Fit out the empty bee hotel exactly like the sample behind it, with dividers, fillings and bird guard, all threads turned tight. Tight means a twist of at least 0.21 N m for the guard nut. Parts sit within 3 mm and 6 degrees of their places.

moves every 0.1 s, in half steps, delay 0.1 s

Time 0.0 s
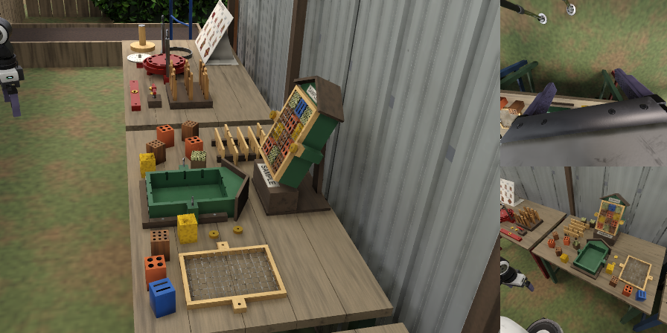C531 R326672602499600500446500584110e244642578

hold
Re500514507
Re505536521
Re513548530
Re512540526
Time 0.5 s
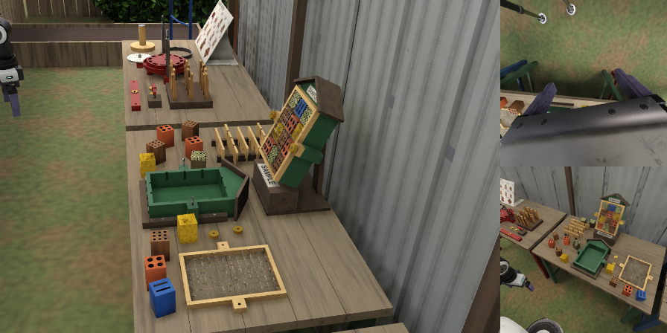C531 R326672602499600500446500584110e246648581

hold
hold
hold
B502501500
B506504500
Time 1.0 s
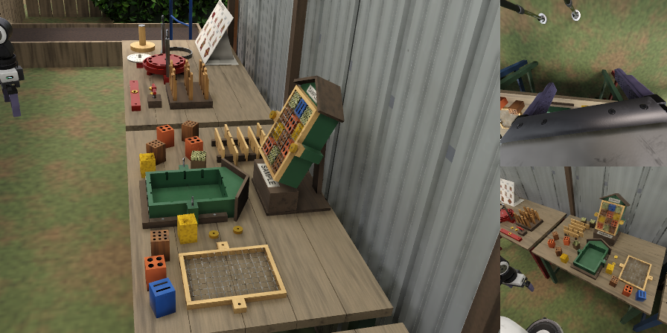C531 R326672602499600500446499584110e246650583

B513509500
B521514500
B529518500
B536522500
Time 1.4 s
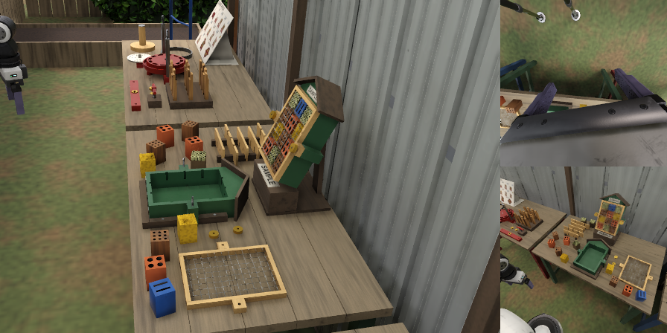C531 R329672609499600500446499584110e250650591

B542526500
B547530499
B551533499
B555536499
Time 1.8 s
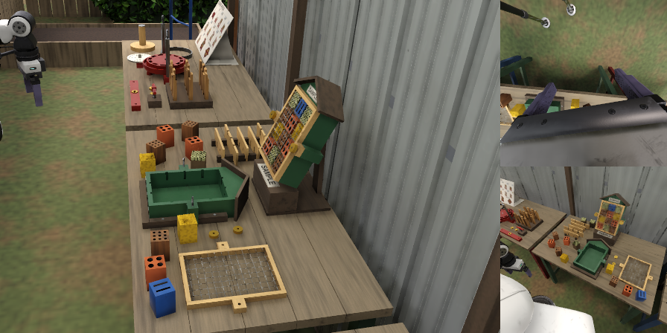C531 R338672628499600500446499584110e260650611

B558538500
B561539500
B563540500
B563541500
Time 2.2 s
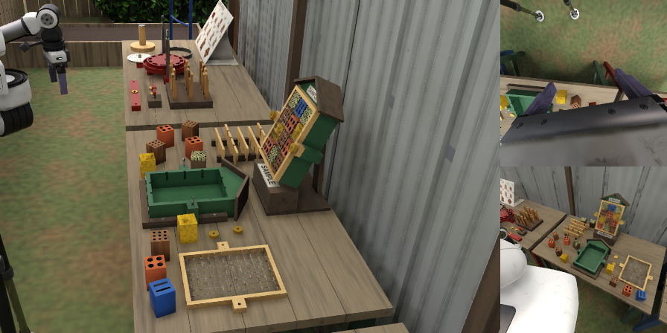C531 R348672651499600500446499584110e268650631

B563540499
B561539499
B559538500
B556536500
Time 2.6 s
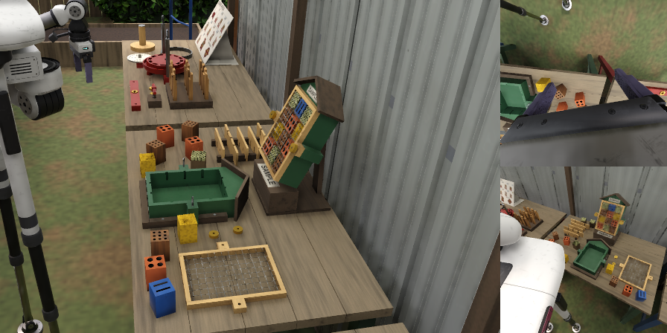C531 R361672679499600500446500584110e281650659

B552534500
B548531499
B542527500
B536523500
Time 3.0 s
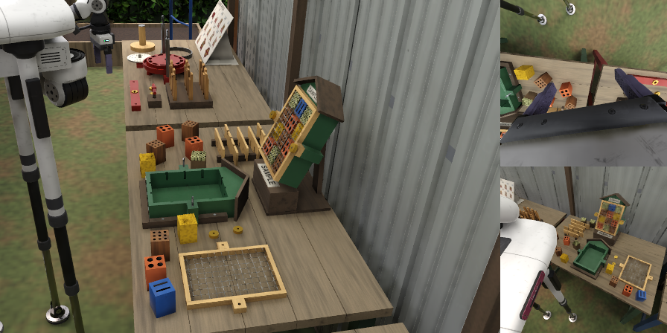C531 R372672702499600500446500584110e292650683

B530519500
B523515499
B516510500
B508505500
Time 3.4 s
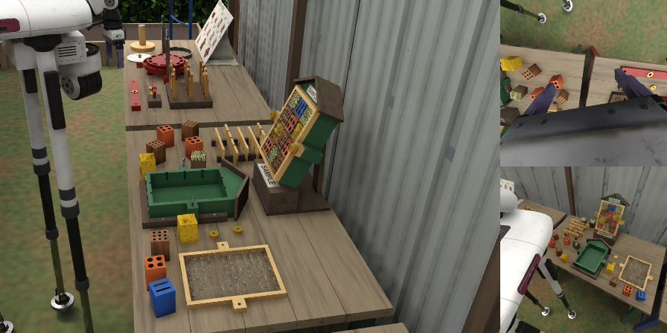C531 R379672717499600500447500584110e299650699

hold
hold
hold
hold
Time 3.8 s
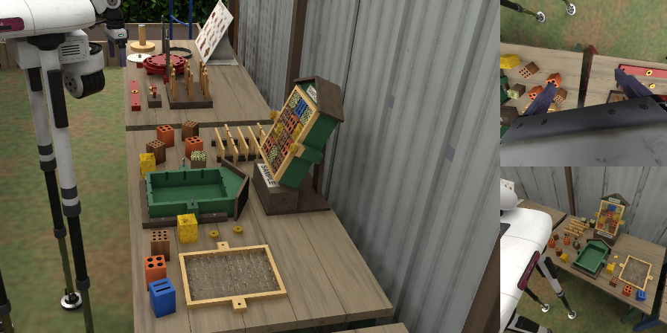C531 R379672718499600500446499584110e299650699

R503502500500500500460
R512504496500498500460e502476496
R526510491500496500460e504452492
R548518484500488500500e512426493
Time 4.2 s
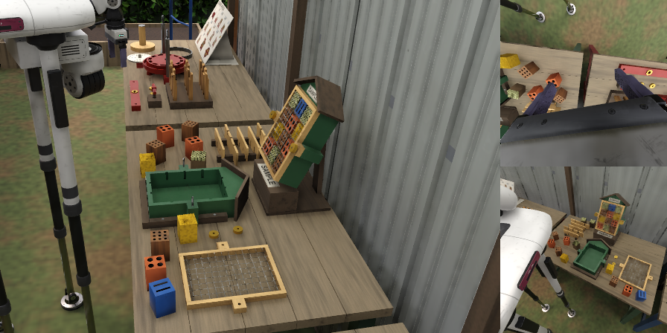C531 R380672718499600500446500584110e300649699

R569526479500482500460e530426510
R585532474500476500460e552438534
R596536471499470498460e568470559
R602538470499468498460e580480568
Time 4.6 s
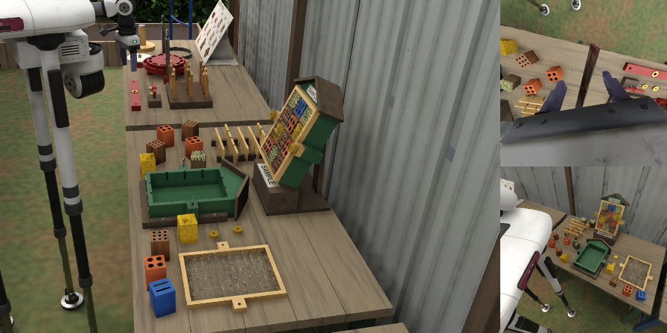C531 R393677714499600500437499577062e306635701

R602540470500468497468e588476562
R601540468502468499500e596486563
R601538468500468500500e604504567
R603540468499468498500e610502558
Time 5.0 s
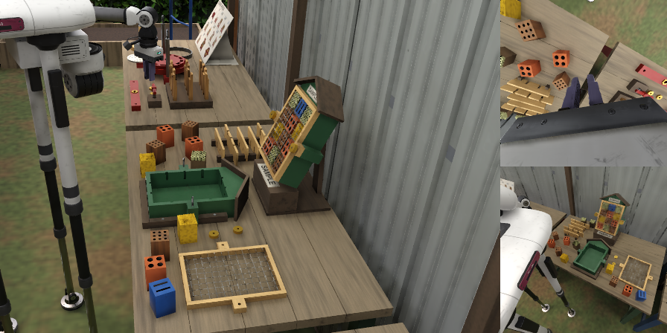C531 R413685708499600500421499561015e324630715

R602540470499466498500e611504550
R601538468499466498500e614504540
R601538468500468500500e618504532
R600540471502468499500e616496519
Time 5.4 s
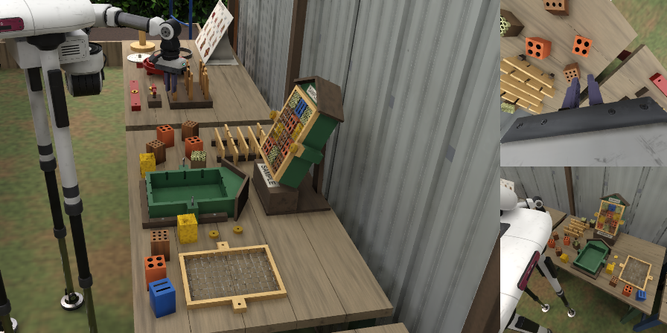C531 R434693702499600499409500541015e347631725

R599540469502468499500
R599540469500468497500
R601538468499468498500
R600540471500468500500
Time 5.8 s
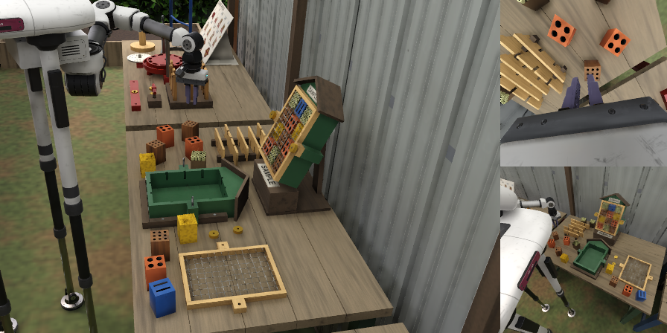C531 R454702695499600500402499519015e372631728

R600540471502468499500
R599540469502468499500
R597540470500468497500
R590540473499472498500
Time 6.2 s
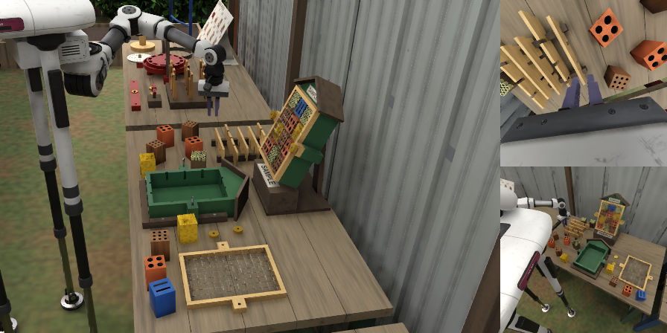C531 R475710689499600500400499496015e395634726

R576536479500476500500
R555526484502484499500
R534518489
R516510495499498498500
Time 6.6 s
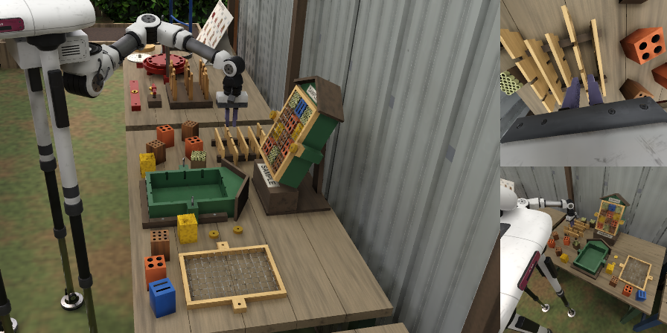C531 R491717684499600500402499479015e411640720

hold
hold
R500500500
hold
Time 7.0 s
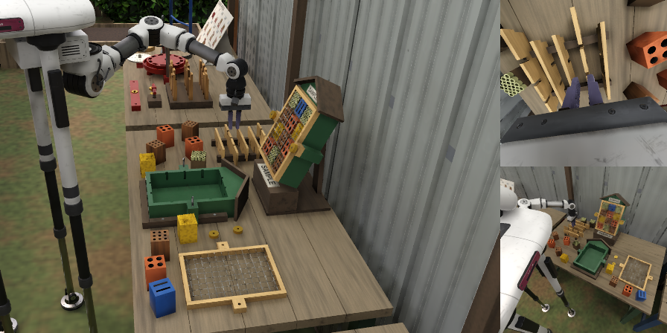C531 R493718683500600500402500478015e413641720

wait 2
R497512502
R492528506
R490550510
R490566510
R494568505
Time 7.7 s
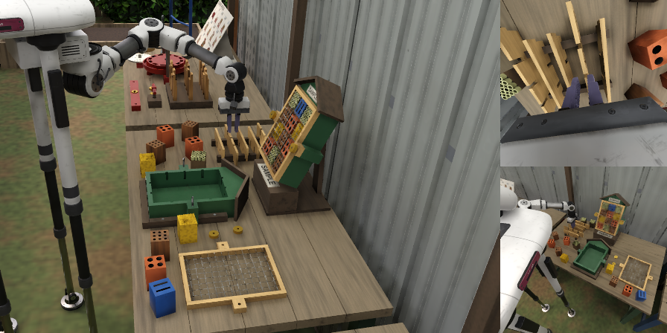C531 R492723684500600500402500478015e412643721

R497560502
R500544500502500499500
R500530500
R500514500
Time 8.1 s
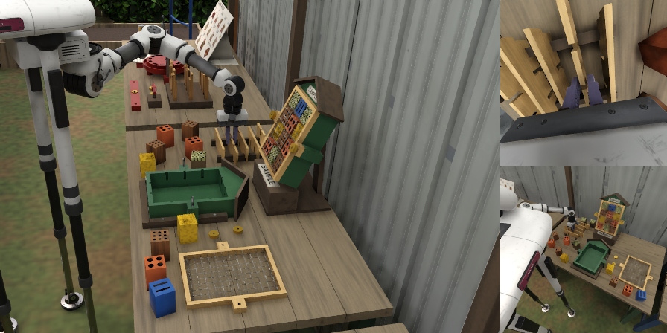C531 R491736685500600500402500478015e413650721

hold
hold
R500500500500502500484
hold
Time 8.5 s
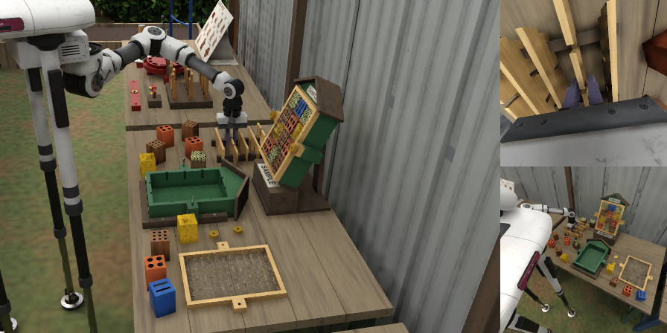C531 R491738685500600500402500478015e413651721

hold
hold
hold
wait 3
R500486500
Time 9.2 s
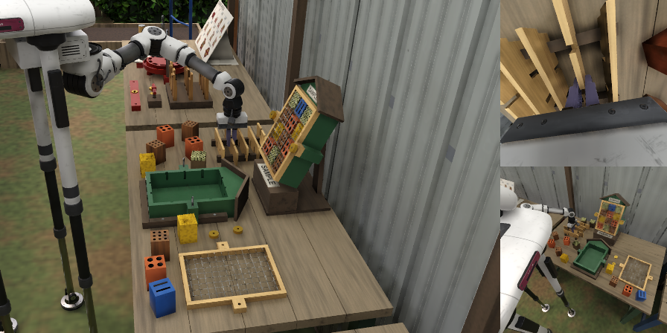C531 R491738685500600500402500479008e413651721

R500468500
R499440498500504500500
R499420496500510500500
R492402489500524500500
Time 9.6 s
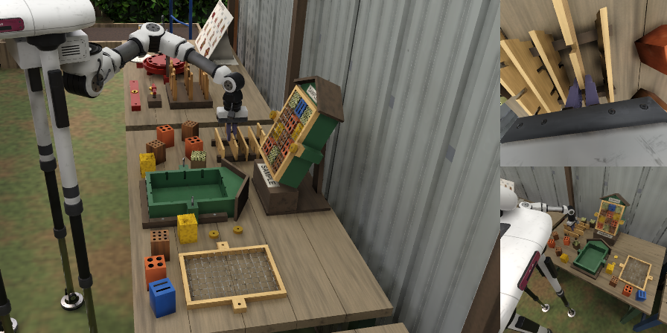C531 R491727685500600500402500482008e412645721

R483398477500538500500
R470406455500546500500
R456422438501548502500
R446448420500548503500
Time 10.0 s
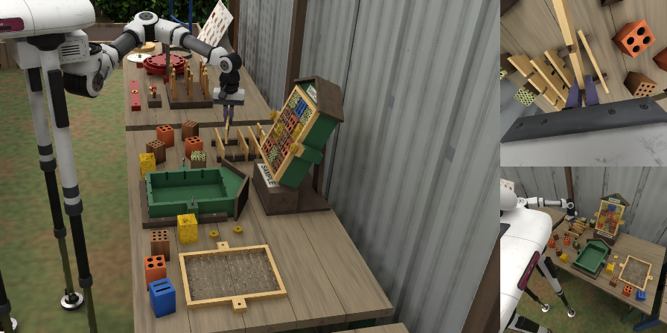C531 R486710679501600500400501507008e408637721

R440472412498548501500
R438490406498548501500
R441498404500548500500
R447500398500548500500
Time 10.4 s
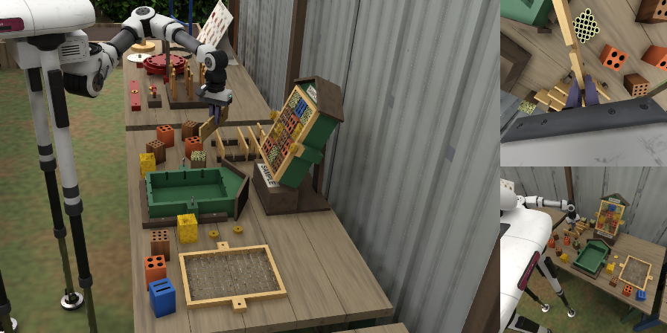C531 R474704661500600500409500541008e407633720

R453500396500548500500
R459500394498548501500
R465500392498548501500
R471500387498548501500
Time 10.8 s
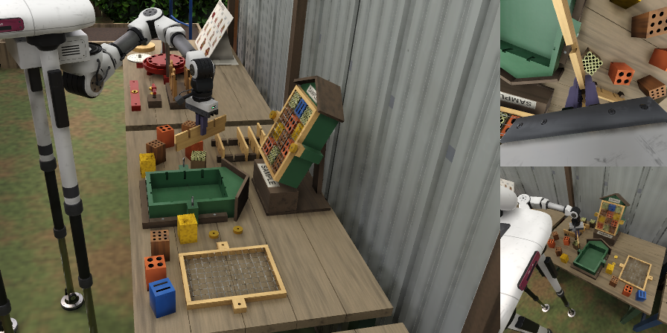C531 R465705639500600500428500569008e415632715

R476502386500548500500
R480510388500548500500
R482522394500546500500
R485540412498542501500
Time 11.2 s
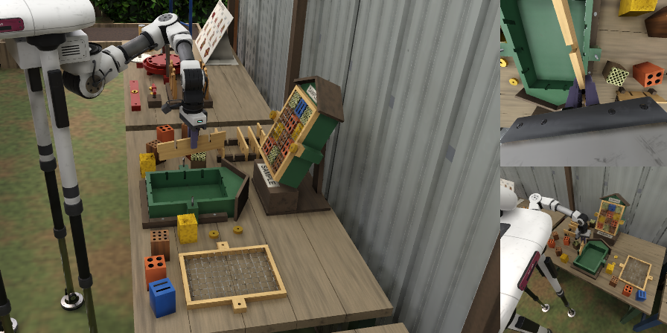C531 R459707614500600501459499591008e435634699

R490552433497536500500
R494550462499524498500
R497536485500512500500
R498520497
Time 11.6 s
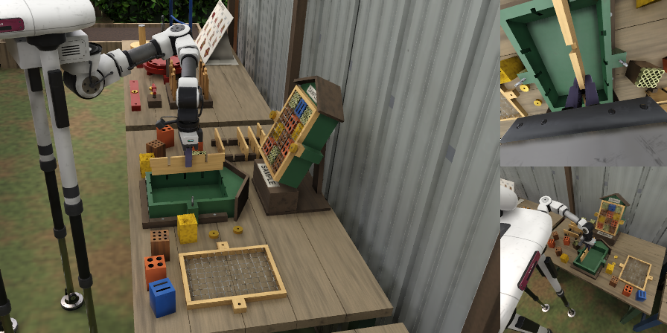C531 R458716604500600500477500597008e443639691

R500510500
hold
R500500500
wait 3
R499508498506502498500
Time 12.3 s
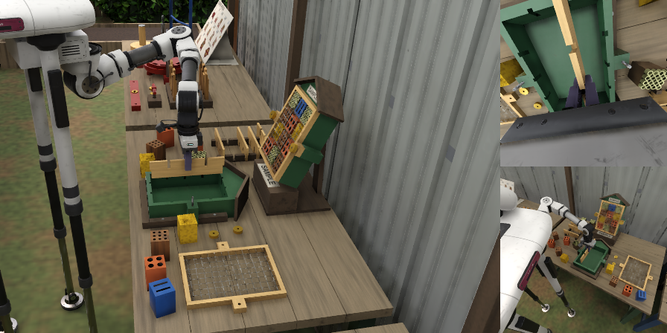C531 R458718604500600500477500597008e443640691

R497516500512502499500
R498518501513502498500
R501514502512500496500
R501512502508500497500
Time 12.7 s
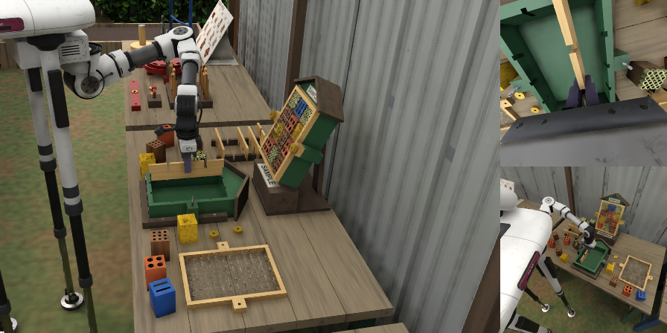C531 R457720604501600507478493597008e446639686

R499510498
R496506498
R494504499
R496508501500500503500
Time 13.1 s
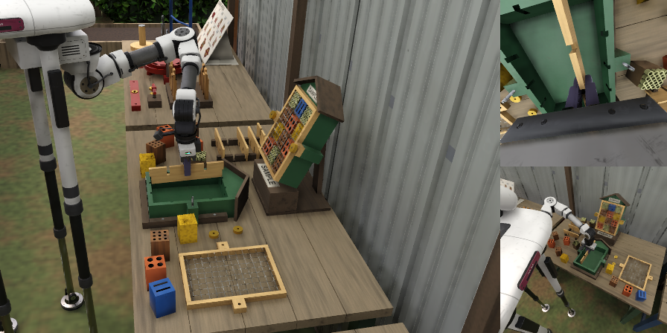C531 R457722604502600510478491597008e447639685

R498516501
R501528502499500506500
R503534500
R503530500500500503500
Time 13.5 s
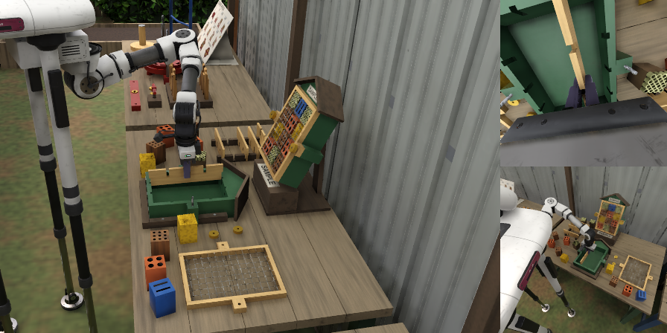C531 R457726604499600509478491597008e448643685

R502520499
R500510497
R501504494
R501504494
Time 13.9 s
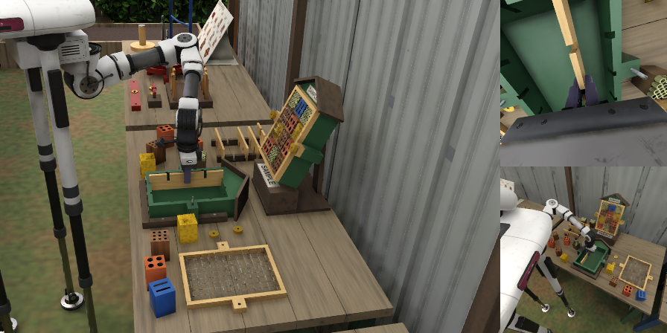C531 R457730604499600509479490597008e449644684

R501504494
R500504497496500498500
R502506499492500499500
R501506502489500498500
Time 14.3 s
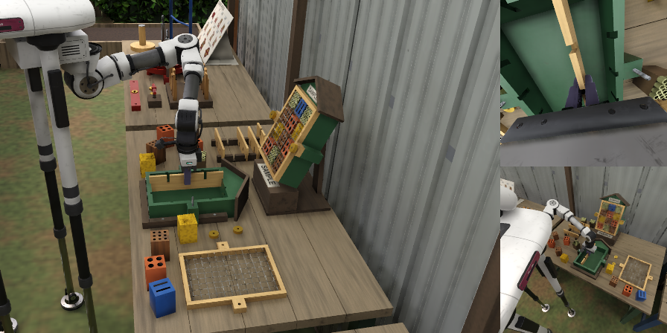C531 R457730603499600509478491597008e449645684

R498504501490500497500
R498502501
R500500500497500500500
hold
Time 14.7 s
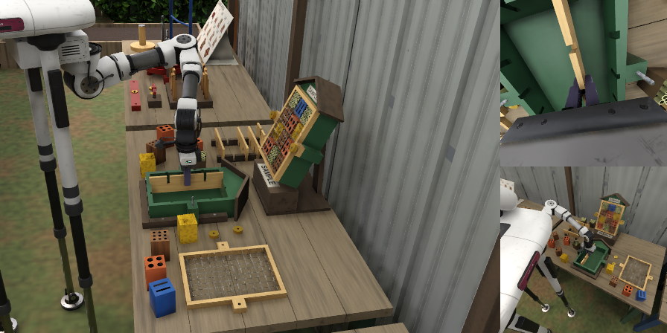C531 R457732604501600503478498598008e447647688

hold
R498512501
R498522501497500500500
R500526503
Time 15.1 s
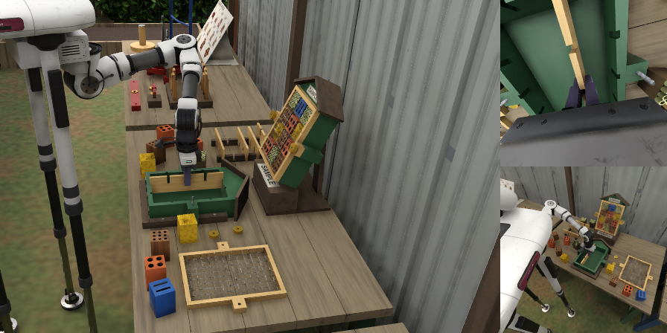C531 R457732604501600502478498598008e447647688

R501522502
R500516503
R501510502
hold
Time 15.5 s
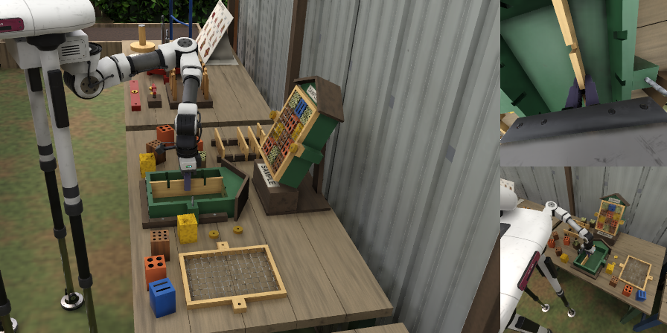C531 R457737604501600500478500598008e447650688

hold
R498502501500500500515
hold
hold
hold
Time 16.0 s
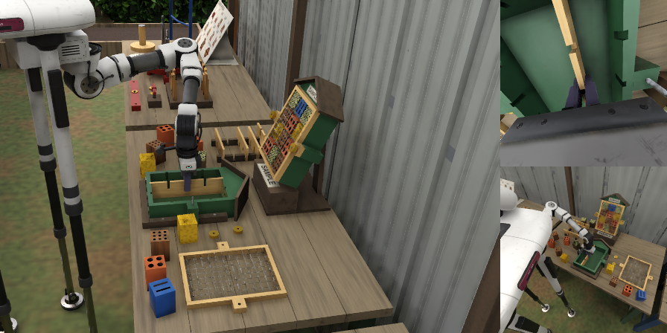C531 R457737604501600500478500598010e447650688

hold
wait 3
R502486499
R503468500
R502442503500498500500
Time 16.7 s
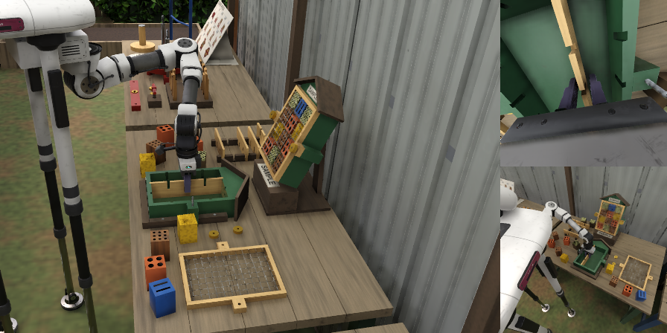C531 R457736604500600500478500598023e447650688

R507424510500494500493
R527422530500480500500
R549434556500466500500
R566456576500456500500
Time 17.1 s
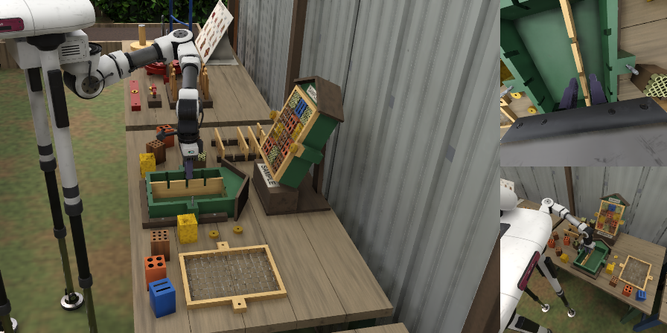C531 R461721608501600500469500595016e441640695

R572474584500452500500
R576486586500450500500
R576492586500450500500
R574498587500450500500
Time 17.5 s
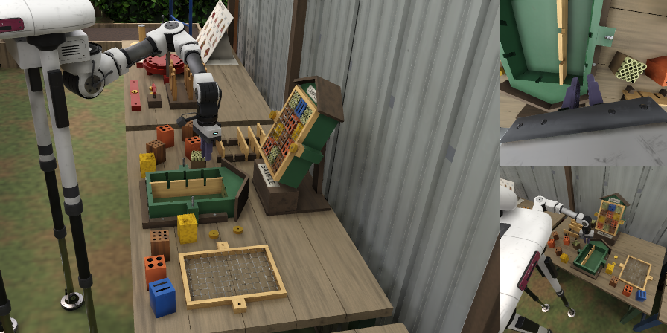C531 R476716625500600500439500579016e433639703

R575500589500450500500
R577502587500450500500
R576502586500450500500
R574502587502450499500
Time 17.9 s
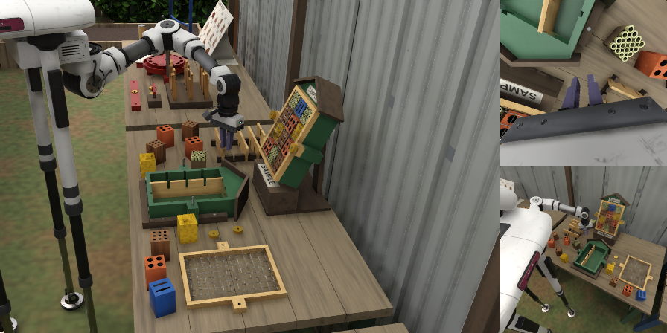C531 R489715640500600500418500557016e430640706

R574500587502450499500
R574500587500450500500
R576502586500452500500
R576502586502452499500
